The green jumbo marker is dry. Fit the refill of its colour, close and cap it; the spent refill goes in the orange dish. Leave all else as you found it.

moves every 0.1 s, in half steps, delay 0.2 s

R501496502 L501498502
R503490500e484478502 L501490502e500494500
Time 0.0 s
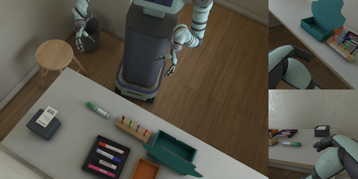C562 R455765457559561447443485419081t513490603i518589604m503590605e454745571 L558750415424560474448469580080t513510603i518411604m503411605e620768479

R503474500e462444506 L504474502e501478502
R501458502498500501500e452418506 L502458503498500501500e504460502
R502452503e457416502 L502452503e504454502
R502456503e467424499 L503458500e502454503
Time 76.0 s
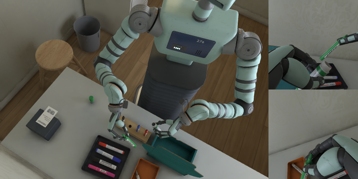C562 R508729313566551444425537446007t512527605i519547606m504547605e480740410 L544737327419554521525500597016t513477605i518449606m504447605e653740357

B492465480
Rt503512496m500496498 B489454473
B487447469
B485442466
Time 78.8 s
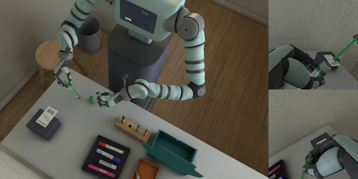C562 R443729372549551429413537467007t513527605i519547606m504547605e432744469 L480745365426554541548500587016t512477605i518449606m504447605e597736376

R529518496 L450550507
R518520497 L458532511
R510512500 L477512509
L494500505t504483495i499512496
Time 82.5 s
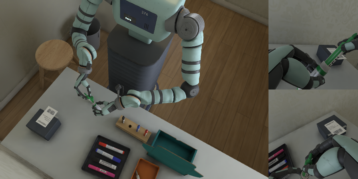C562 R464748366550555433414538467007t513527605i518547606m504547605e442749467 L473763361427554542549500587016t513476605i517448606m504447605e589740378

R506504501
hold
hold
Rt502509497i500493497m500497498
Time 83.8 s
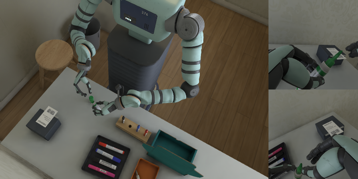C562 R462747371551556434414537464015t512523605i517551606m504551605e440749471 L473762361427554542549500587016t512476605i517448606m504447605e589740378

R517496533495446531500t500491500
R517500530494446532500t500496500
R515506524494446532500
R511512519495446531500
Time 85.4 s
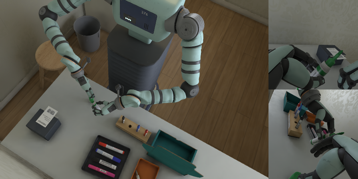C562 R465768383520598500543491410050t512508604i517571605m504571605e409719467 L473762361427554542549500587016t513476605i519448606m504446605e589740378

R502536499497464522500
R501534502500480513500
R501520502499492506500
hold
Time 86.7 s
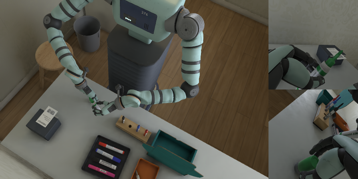C562 R464787382500600500572500430040t512513604i518566605m504566605e415724459 L473762361427554542549500587016t513476605i519448606m504446605e589740378

Rt500499500i500499500m500499500
hold
hold
R501496502500498500500t500502500i500498500m500497500
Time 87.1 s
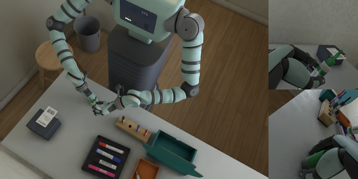C562 R464795382500600500572500430034t513517604i518563605m504564605e417727459 L473762361427554542549500587016t514476605i519448606m504446605e589740378

Rt500508500i500496500m500495500
Rt500510500i500496500
R501498502500502500500t500504500i500496500m500495500
Rt500504500i500496500m500495500
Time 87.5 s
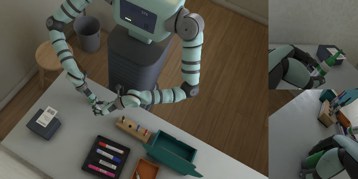C562 R464794382500600500572500431031t513517604i518561605m504561605e417727459 L473762361427554542549500587016t514476605i519448606m504446605e589740378

Ri500496500m500495500
Rt500501500i500499500m500499500
R501492502t500508498i500496499m500499499
R501468502498498501500t501515495i500492497m500497498
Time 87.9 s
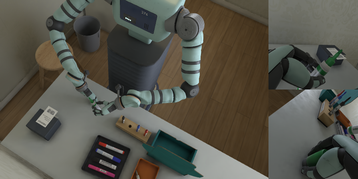C562 R464795382500600500572500430021t513523605i518557605m504556605e417727459 L473762361427554542549500587016t514476605i519448606m504446605e589740378

R501442502497492500500t501517495i499490497m500495498
R500430500492472499500t501516495i499489497m500493498
R500430500486452501500
R500430500483442500500
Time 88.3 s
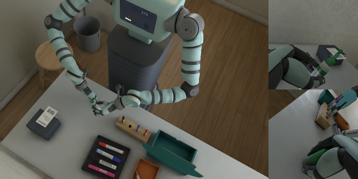C562 R464788382500600499574499432018t513525604i518556605m504556605e415724459 L473762361427554542549500587016t514476605i519448606m504446605e589740378

R500430500483440500500i500491497
R500430500483440500500
R497430500482440499500
R499432498482440499500
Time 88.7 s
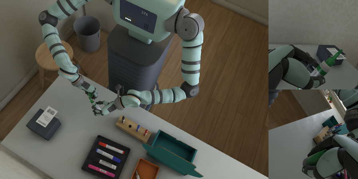C562 R464773382502599487594494467017t513525604i518555605m503556605e411716457 L473763361427554542549500587016t514476605i519448606m504446605e589740378

R499432498483440500500
R499430498483440500500
R499430498483440500500
R499432498483440500500
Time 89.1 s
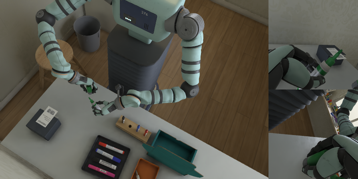C562 R464759381511596476599492513017t513525604i518555605m503556605e410711452 L473762361427554542549500587016t514476605i519448606m504446605e589740378

R499434498483440500500
R499438496483440500500
R497446490483442500500
R495466479483442500500
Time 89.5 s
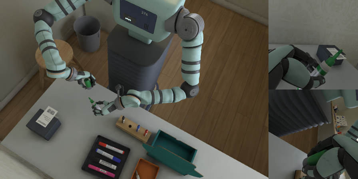C562 R464746380522593471585496552017t513525604i518555605m503556605e411703445 L473762361427554542549500587016t514476605i519448606m504446605e589740378

R492490469481442501500t501513496i499493498m500494498
R492512459482442503500t501514496i499492498
R492526456484446502500t501515495i499491498
R499532466488464501500
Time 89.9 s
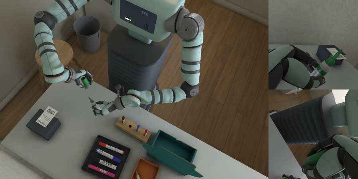C562 R463737375537588472549507587017t513525604i518555605m503556605e417697434 L473762361427554542549500587016t514476605i519448606m504446605e589740378

R507532480494482502500i499491497m501493497
R507518492
Rt501513496i499492498m501494498
Rt500510497i500494498m500496498
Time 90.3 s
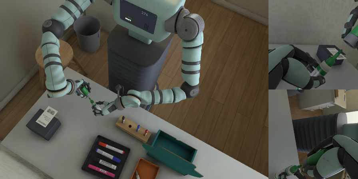C562 R463743367545586477521515597017t513525604i518555605m503556605e427699425 L473763361427554542549500587016t514476605i519448606m504446605e589740378

R500498503498500501500
hold
hold
R508516497499502506500
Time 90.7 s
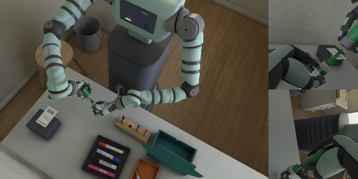C562 R463744367544587477521516597018t513525604i518555605m503556605e427699425 L473762361427554542549500587016t514476605i519448606m504446605e589740378

R514534492500504510500
R518538491
R518534491 Lt502484495i498513495m500504498
R515524494
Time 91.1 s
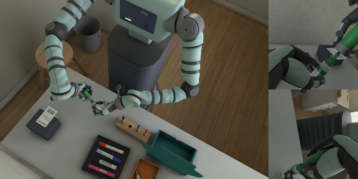C562 R464748366541588476521516596018t513525604i518555605m503556605e429701424 L473762361427554542549500587016t514476605i519448606m504446605e589740378

R510514497
R506506501
R500500503502506499500
R501498504514534492500
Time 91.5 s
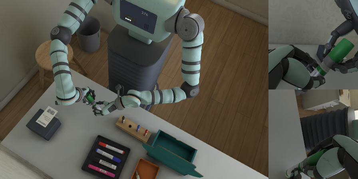C562 R467755364540588476522516596018t513525604i518555605m503556605e434704422 L473762361427554542549500587016t514476605i518448606m504447604e589740378

R501498504529562481500
R501498504535574477500t501511497m501495499
R500498507536578478500t502513496i499493498m501494499
R500496507536578478500t502515496i499492498e473540545
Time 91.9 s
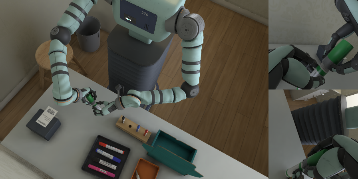C562 R468755364540588476546504589018t512525604i518555605m503556604e433706423 L473763361427554542549500587016t513476605i518448606m504447604e589740378

R502496506535576477500t502516495i499491498m500493498
R504498505535576477500
R504498505535578477500
R502498503535578477500e464532569
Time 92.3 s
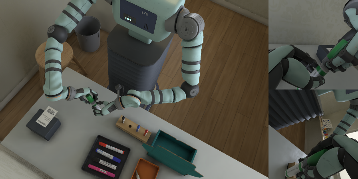C562 R468755365541588477585473545018t512525604i518555605m504556605e426714433 L473762361427554542549500587016t513477605i518448606m504447604e589740378

R502496503537578475500
R505496504535578477500
R504496502535578477500
R504498502535578477500e466480545
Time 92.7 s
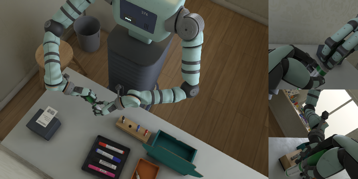C562 R468755365542588477587454481017t512525604i518555605m503556605e418721448 L473763361427554542549500587016t513476605i518448606m504447604e589740378

R506498501535574479500
R504496499527560483500
R503496500519546486500e477444489
R507496502518538487500
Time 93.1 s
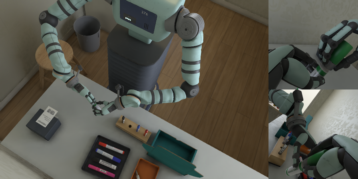C562 R469755365542587476551456426017t512525604i518555605m503556605e410715458 L473763361427554542549500587016t513476605i518448606m504447604e589740378

R508494501518538487500
R504496499524552485500t502514496i500492498m501494498
R502496499533570481500t502515495i499491497m501493497
R498496497536580478500
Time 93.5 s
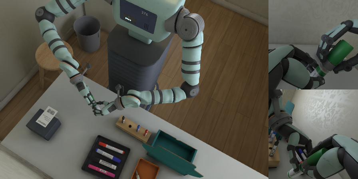C562 R470754365544587476520464409017t512525604i518555605m503556605e409714459 L473763361427554542549500587016t512477605i518449605m504447604e589740378

R498498497536582478500t503515495
R498498497536580478500
R499498498535576479500
R500498500523550488500
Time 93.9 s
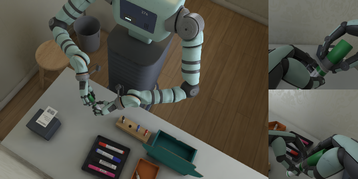C562 R469754364544586474463490407017t512525604i517554605m504556605e421732460 L473762361427554542549500587016t513477605i518449605m504447604e589740378

hold
R500496503503504500500t501514496i500493498m500495499
Rt501511497i500495499m500496499
hold
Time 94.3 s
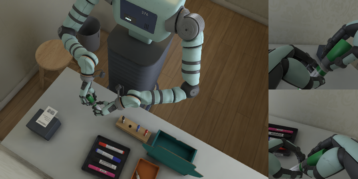C562 R469754363542586472432510427017t513525604i517554605m504555605e430738455 L473762361427554542549500587016t513477605i518448605m504447604e589740378

R501498502t501508498i500496499m500496499 Lt503481494i499513496m500503499
R501498502498494501500t500503499i500498499m500498499 Lt503480494i499514495
R501498502497490502500t500499500i500500499m500501500
R501496502497494502500t500499500i500501500 Lm500504499
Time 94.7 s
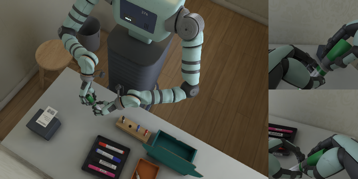C562 R469754364542586473432510427018t513525604i517555605m503556605e431738454 L473762361427554542549500587016t513477605i518448606m504447604e589740378

R501496502496494501500t500499500i500502500m500502500
R502498503483464510500t500498500i500502500m500503500
R502498506465426521500t500494500i500505500m500505500
R500500507457408526500t500493500i500506500m500506500
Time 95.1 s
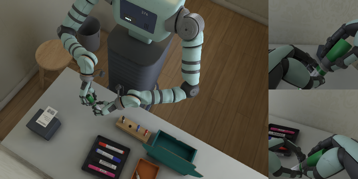C562 R469754364542586473436507423022t513523604i518557605m503557605e429737455 L473762361427554542549500587016t513476605i519448606m504447605e589740378

R499498506456408525500m500504500e426420517
R498496504466432518500
R497496502478458511500
R500498503486468508500
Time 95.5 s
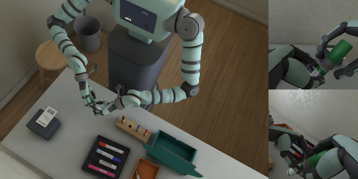C562 R470754365543587475494475403033t513517604i518562605m503563605e415726462 L473762361427554542549500587016t513476605i519448606m504447605e589740378

R501496504486470508500
R502496503486470508500
R500498503489472508500e484430465
R496500501486468511500e502494489
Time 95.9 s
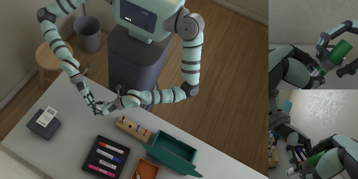C562 R469754365544586475523462410035t513516604i518563605m503564605e408713459 L473763361427554542549500587016t513476605i519448606m504447605e589740378

R500498500476450518500
R504494505467432519500
R499496506463420520500e543558474
R500498503458412524500
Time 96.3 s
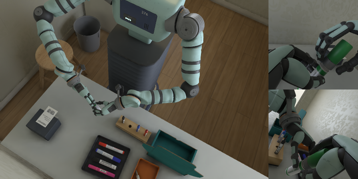C562 R469755364542587476551455426035t513516604i518563605m503564605e409712456 L473762361427554542549500587016t513476605i519448606m504447605e589740378

R500498500455408526500
R500498500456406528500
R500496500457406529500
R500496500455406530500
